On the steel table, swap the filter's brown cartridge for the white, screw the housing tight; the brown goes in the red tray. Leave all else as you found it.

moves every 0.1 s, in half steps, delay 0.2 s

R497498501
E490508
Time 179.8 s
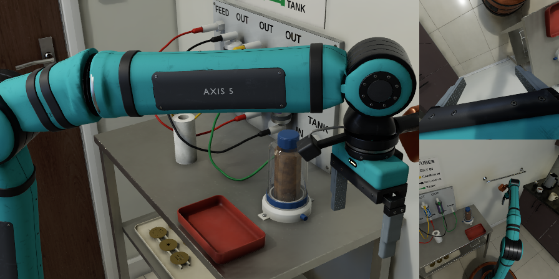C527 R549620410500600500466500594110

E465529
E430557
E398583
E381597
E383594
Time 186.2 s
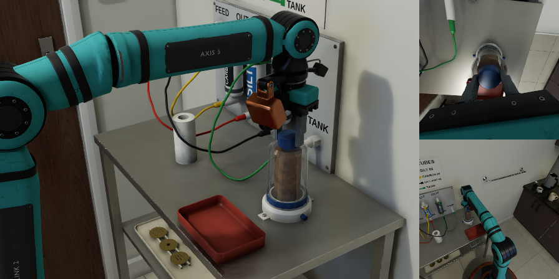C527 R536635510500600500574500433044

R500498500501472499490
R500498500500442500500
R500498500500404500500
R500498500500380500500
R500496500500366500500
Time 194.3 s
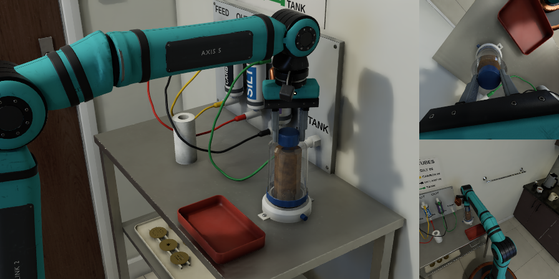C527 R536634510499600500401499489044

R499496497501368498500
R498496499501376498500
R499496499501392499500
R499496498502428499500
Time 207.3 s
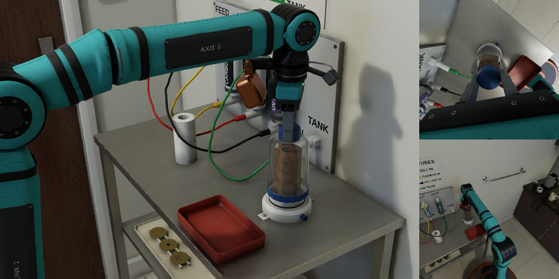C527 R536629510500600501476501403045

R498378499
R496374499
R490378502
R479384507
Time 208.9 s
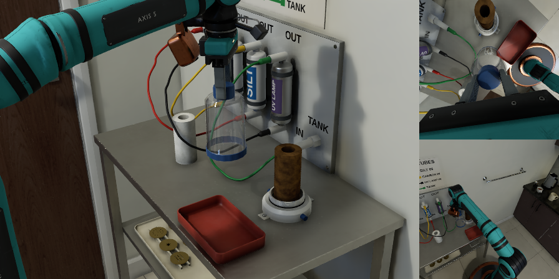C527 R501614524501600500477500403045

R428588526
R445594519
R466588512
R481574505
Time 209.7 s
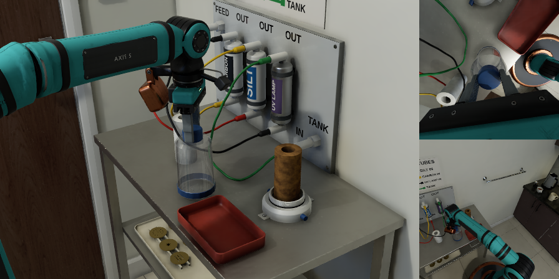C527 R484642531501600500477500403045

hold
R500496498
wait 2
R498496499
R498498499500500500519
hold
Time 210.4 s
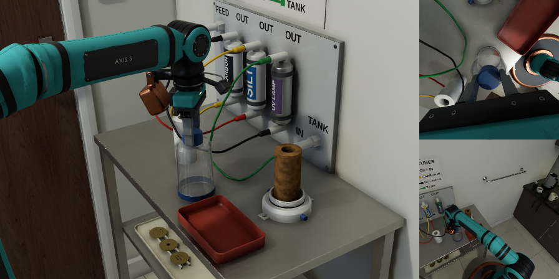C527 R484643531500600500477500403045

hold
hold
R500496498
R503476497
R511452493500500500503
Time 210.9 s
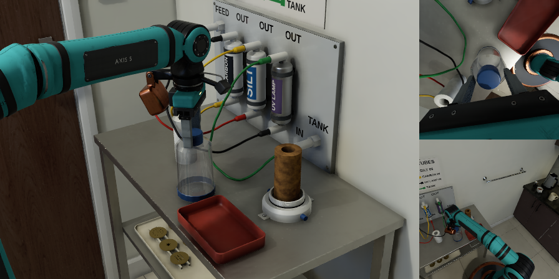C527 R484643531500600500477500403064

R543440482
R580444466500502500505
R616466452
R633484445500502500506
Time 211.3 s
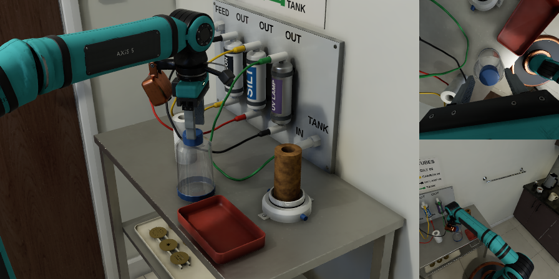C527 R490635528500600500477500403072

R638498443500502500500
R640504443500504498504
R640508442
R636516442
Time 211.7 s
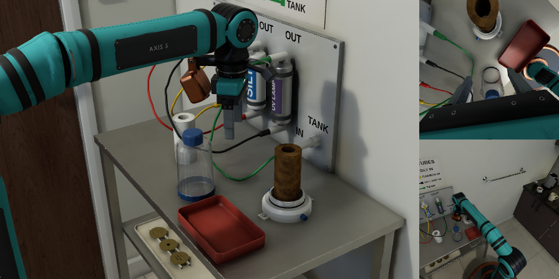C527 R513633519499600501475501403082

R613540451
R581568464
R544576480
R516566490
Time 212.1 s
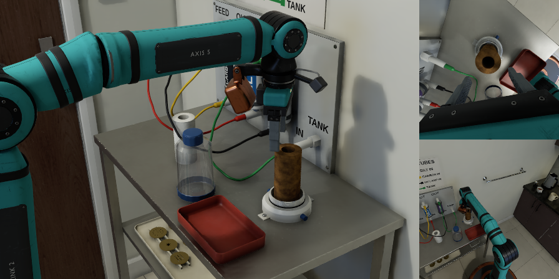C527 R534639511500600501474501403082

R501540498
hold
hold
hold
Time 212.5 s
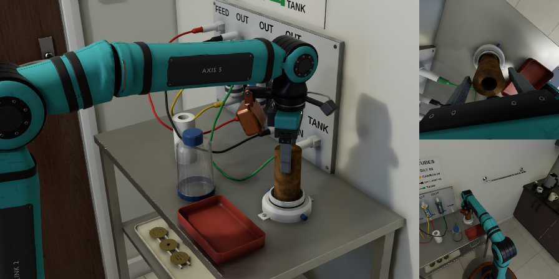C527 R536648510500600500474500403082

R499498498500502500460
R498498499500502500460
R498498499500500500460
R498498499500500500490
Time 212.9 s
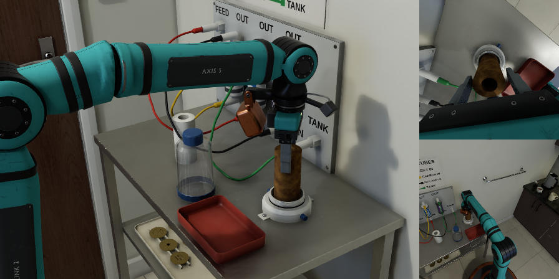C527 R536648510500600500474500404063

R499496498500500500490
R499480498500500500490
R498460499
R493434498
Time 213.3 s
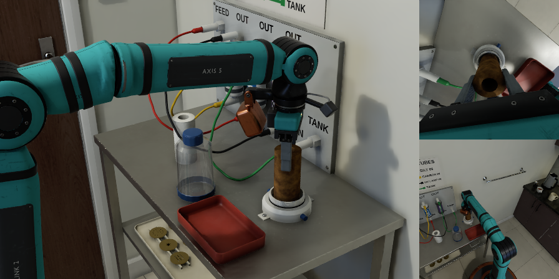C527 R537648510500600500474500404056

R484420494
R452434476
R413466455
R379498437
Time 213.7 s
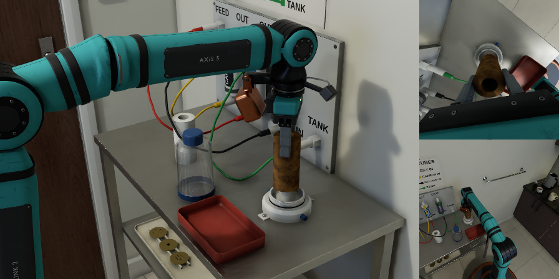C527 R534636509500600500474500403056

R368516432
R370524432
R375530436
R399532447
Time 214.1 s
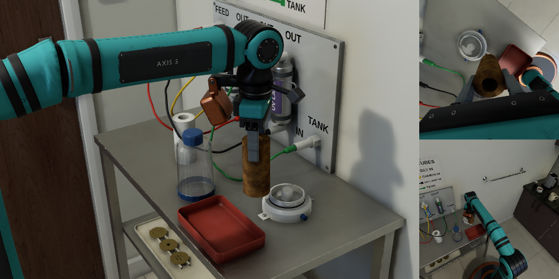C527 R516637499501600500474500403056

R426536462
R459528480
hold
R493502498
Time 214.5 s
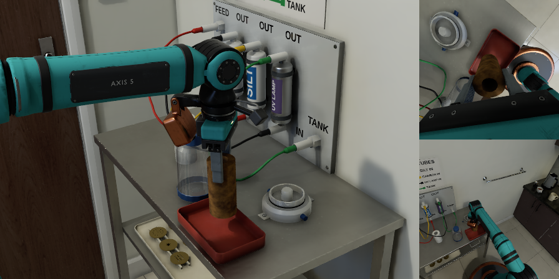C527 R499644491501600500474500403056

hold
hold
R499514498
R499532498
R499542498
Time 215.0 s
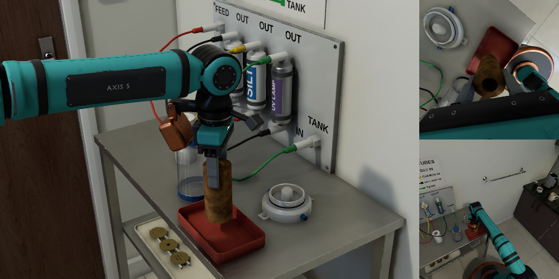C527 R498645490500600500474500403056

R498538499
R498528499
R498522499
R498514501
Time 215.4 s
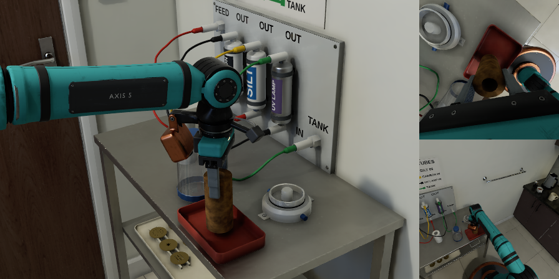C527 R498652490500600500474500403056

hold
hold
hold
R498498499500500500521
hold
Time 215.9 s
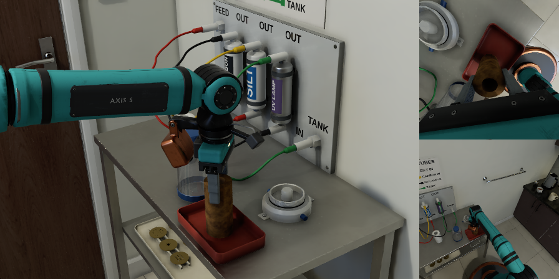C527 R498654490500600500474500403056

hold
hold
R500494500
R500470500
R499440502
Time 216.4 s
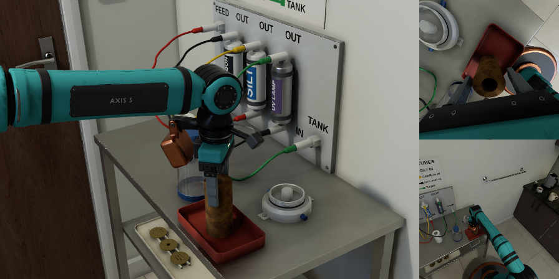C527 R498654490500600500474500403077

R495406514
R490390534501502502500
R483404567503504510500
R477434598505508519503
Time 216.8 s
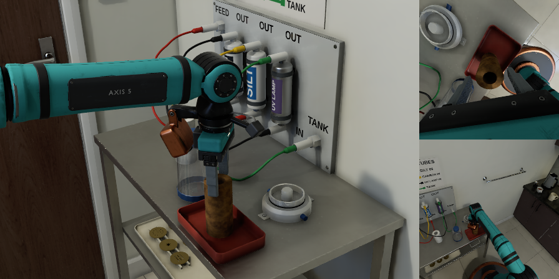C527 R498646491500600500474500403077

R470466623510512528500
R467484635513516538500
R462492640515518541500
R463494639517520543504
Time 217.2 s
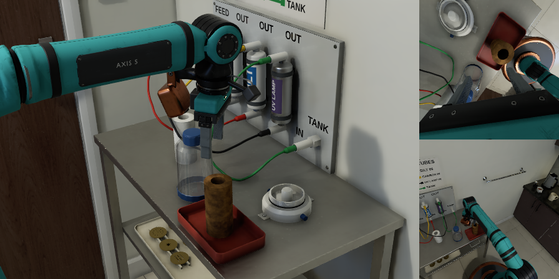C527 R494633508489599504469500405077

R463494642519520544500
R464494640521520541500
R468500639518516536500
R467510635516512528500
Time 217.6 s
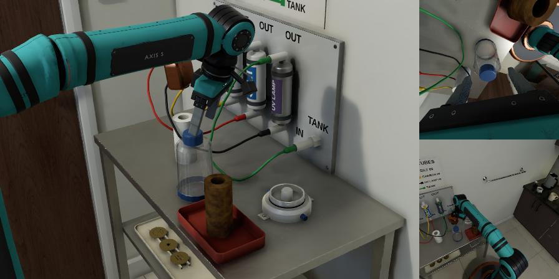C527 R488632529469594513459500409081

R470526630
R473540620506504508500
R476546599
R482542576
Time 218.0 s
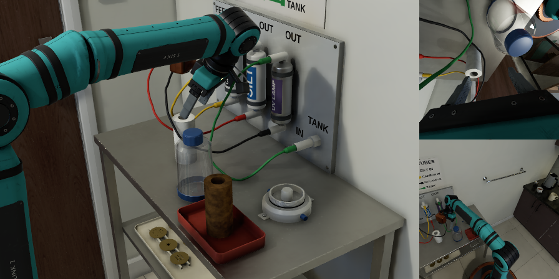C527 R483633553455586524453499412081

R488530545
R493518524
R497508511
hold
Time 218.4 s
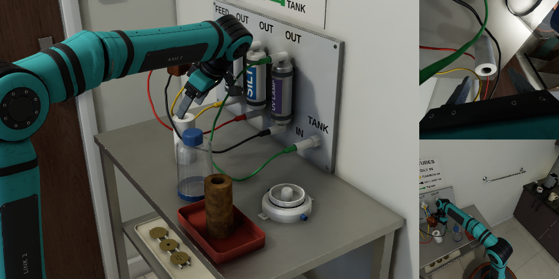C527 R480641568454585525452500412081

R498500501
hold
hold
R490514503
R482532508
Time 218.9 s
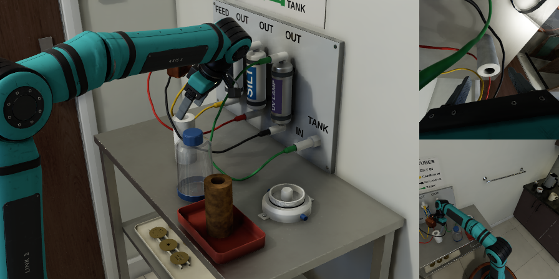C527 R480642570454585525452500412081

R471550514
R469554515
R473548513
R478536510
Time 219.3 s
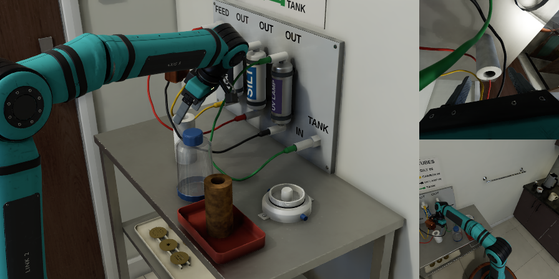C527 R476648572454585525452500412081

hold
R494506501
hold
hold
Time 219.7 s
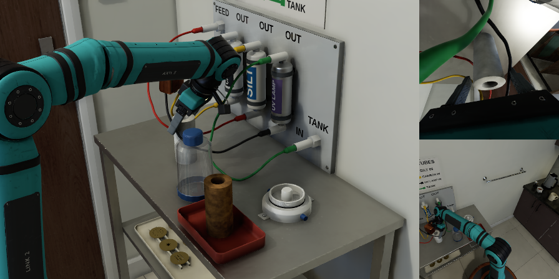C527 R473654574454585525452500412081

R500498496500500500460
R500496496500500500460
R498496496500500500460
R499496498500500500490
R503482496500500500490
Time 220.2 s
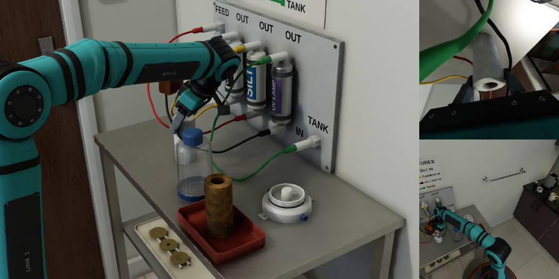C527 R473654573454585525452500412058

R510456492500500500490
R519418485
R527384478
R531364474
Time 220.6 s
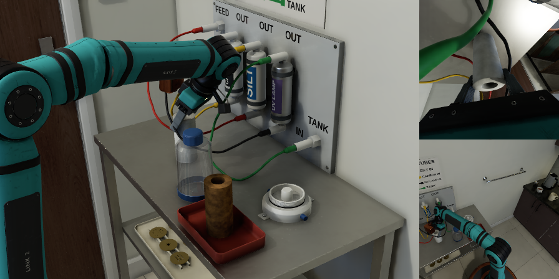C527 R474652573454585525452500412058

R533356473
R536354471
R540356464
R544358455
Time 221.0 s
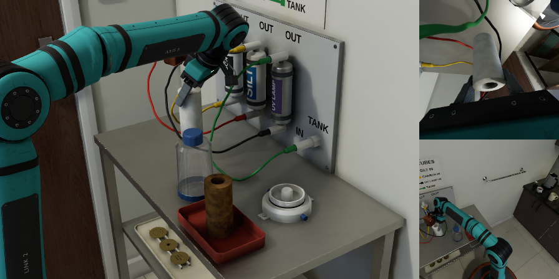C527 R480628569454585525452500412058

R548366442
R553388423
R560426401
R562478384
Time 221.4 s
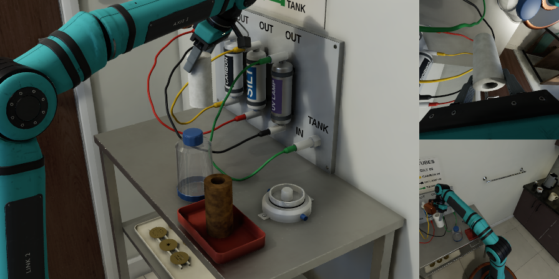C527 R487607563454585525452500412058

R559528379
R559566383
R563584390
R575590399
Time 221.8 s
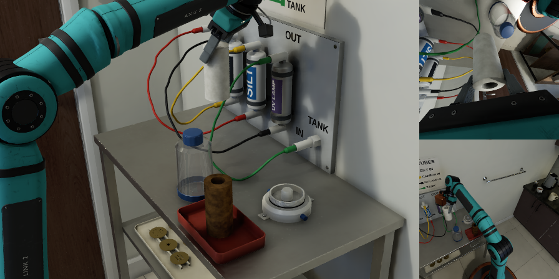C527 R498601542454585526452500412058

R584592408
R593590417
R600590424
R600590433
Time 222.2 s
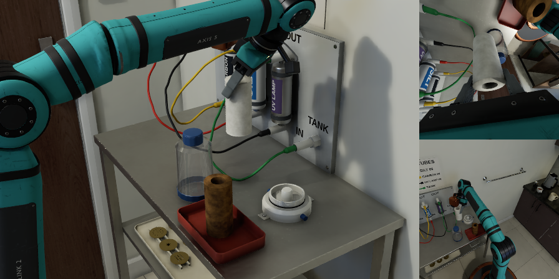C527 R511616525453585526452500412058

R593590442
R575582454
R548568471
R524546485
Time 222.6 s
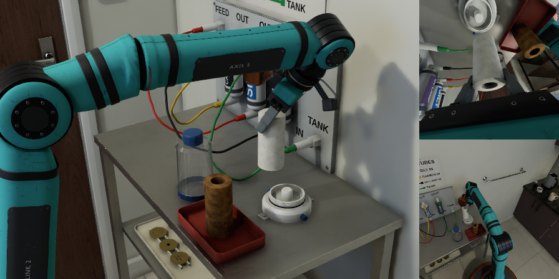C527 R526630515453585526452500412058

R506524494
hold
hold
hold
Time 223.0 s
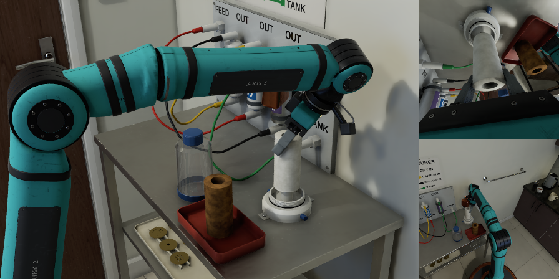C527 R533639511454585525452500412058

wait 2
R500500500
R502502499
R504506498
R501510497
R499512498
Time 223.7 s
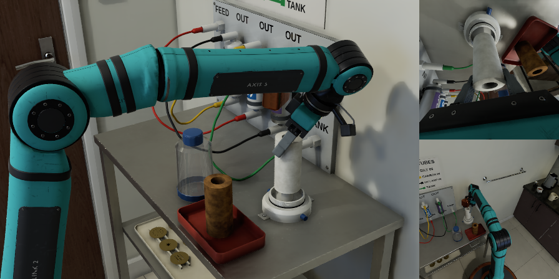C527 R533640512454585525452500412058

R497512499
R497510499
R499510498
R499512498
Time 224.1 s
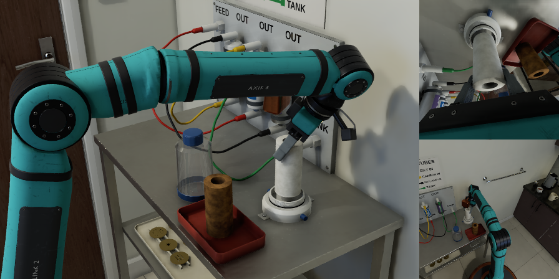C527 R533642511453585526452500412058

R499512498
R499512498
R499512498
R499512498
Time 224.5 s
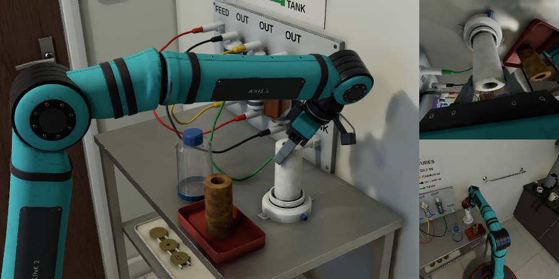C527 R533645511453585526452500412058

R499512498
R499510498
R499506498
R499498498500500500500
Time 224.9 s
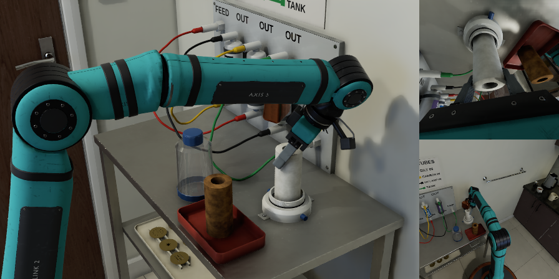C527 R533647511453585526452500412058

hold
hold
hold
hold
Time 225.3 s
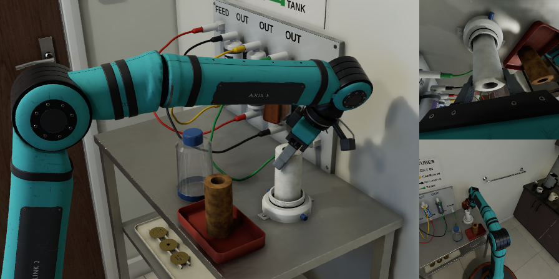C527 R533647511453584526452500412058

hold
R499498498499500498520
hold
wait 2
R497490499
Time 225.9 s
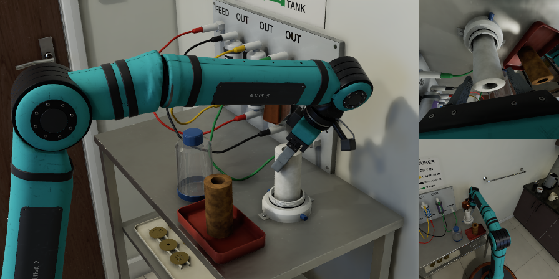C527 R534647511454585526452500412078

R497464499
R490434503
R462410514498500496500
R427412529494500489494
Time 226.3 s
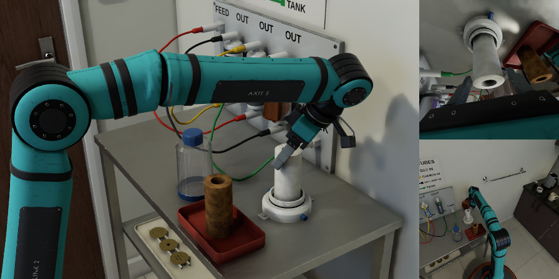C527 R533643511454585526452500412078

R392438541487500475500
R373470547479500461496
R365492549473500451500
R365498549472500449496
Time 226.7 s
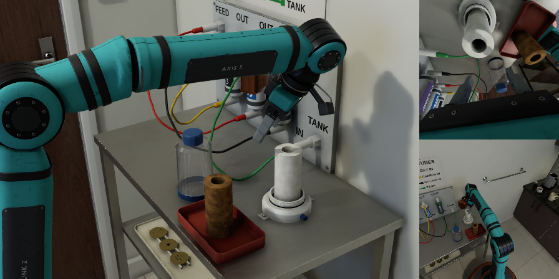C527 R521632516461590521452500412068

R371496548473500451500
R378496544478500455500
R396502539484500468500
R414510531
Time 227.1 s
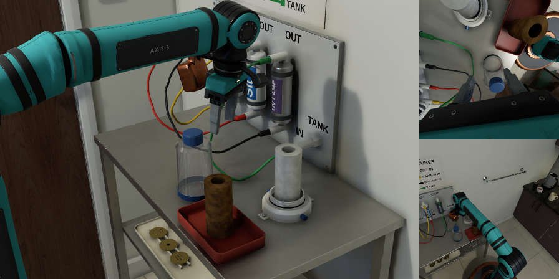C527 R498631525490599505452499413064

R444514519
R471512509
R488508502
hold
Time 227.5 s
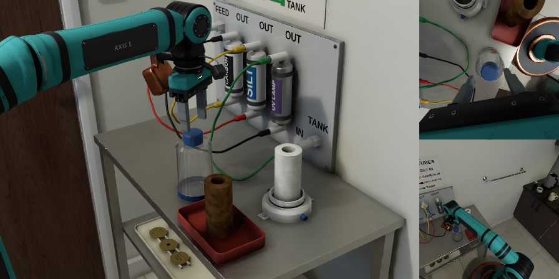C527 R484633531501600499452500413064

R497502499
hold
hold
hold
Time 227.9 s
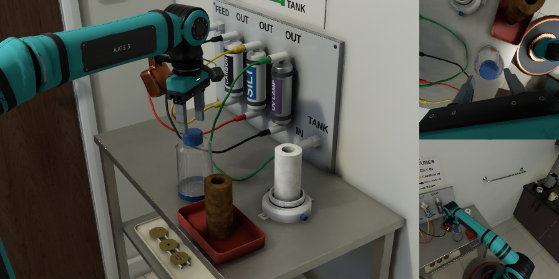C527 R483634531501600500452500412064

R501518497
R501538497
R503550496
R500544496
R500526496
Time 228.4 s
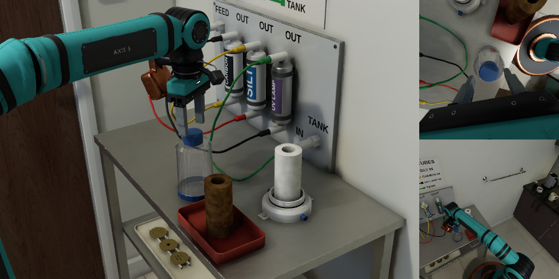C527 R484637531500600500452500413064

hold
hold
hold
R497496499500500500460
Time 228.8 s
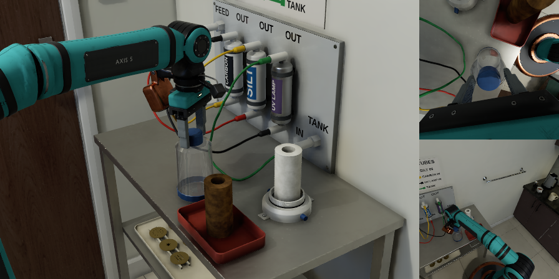C527 R484643530500600500452500412064

R497496499500500500460
R499498498500500500460
R499498498500500500460
R499494498500500500490
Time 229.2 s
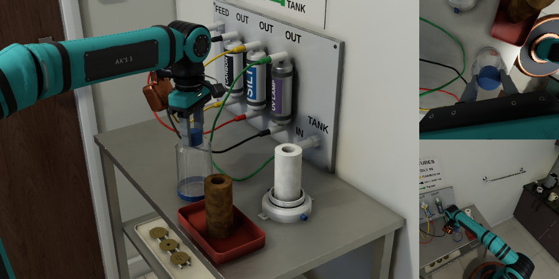C527 R484643530500600499452500413045

R499470498500500500490
R501438497502500499490
R506400494
R514376492
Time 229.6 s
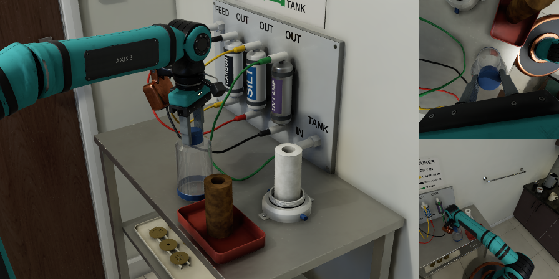C527 R484641530500600499452499413044

R529368486
R545372482
R567388472
R585404464
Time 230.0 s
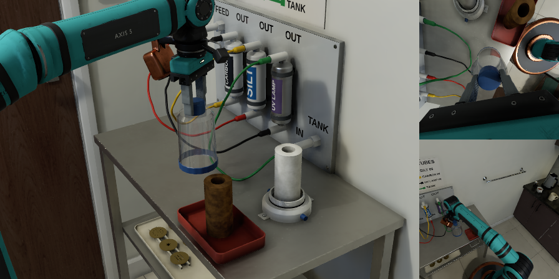C527 R488618529500600500452500412044

R604428456
R615446452
R622462451
R625470449
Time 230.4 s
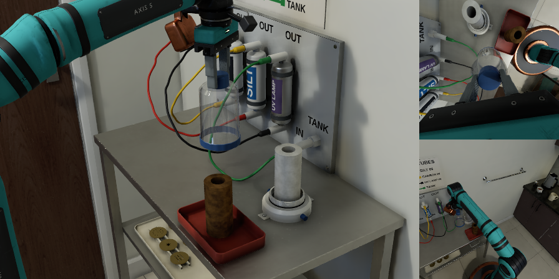C527 R502605523500600500452500412044

R625476449
R621482449
R600496458
R574508468
